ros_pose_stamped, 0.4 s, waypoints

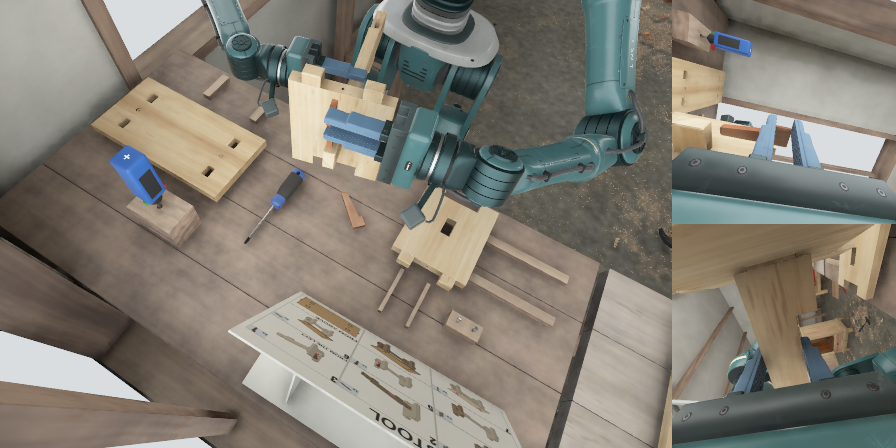R 349 -15 249, -25 97 -1, -1 -1 -100, 44. L 527 38 354, 19 -98 1, 1 2 100, 21. Base. Camera 835 196 750, -42 -19 -89, -51 86 6
right_pose: {position: {x: 0.3493, y: -0.0152, z: 0.2493}, orientation: {x: -0.706, y: -0.086, z: 0.092, w: 0.697}}
right_gripper: {position: 0.0438}
left_pose: {position: {x: 0.5270, y: 0.0381, z: 0.3536}, orientation: {x: 0.698, y: 0.073, z: 0.064, w: 0.709}}
left_gripper: {position: 0.0209}
base: {forward: 0.0000, left: 0.0000, turn_left: 0.000}

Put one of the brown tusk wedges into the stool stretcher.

right_pose: {position: {x: 0.3492, y: -0.0154, z: 0.2501}, orientation: {x: -0.704, y: -0.090, z: 0.084, w: 0.699}}
right_gripper: {position: 0.0338}
left_pose: {position: {x: 0.4917, y: 0.0295, z: 0.3383}, orientation: {x: 0.698, y: 0.072, z: 0.062, w: 0.709}}
left_gripper: {position: 0.0000}
base: {forward: 0.0006, left: 0.0002, turn_left: 0.000}
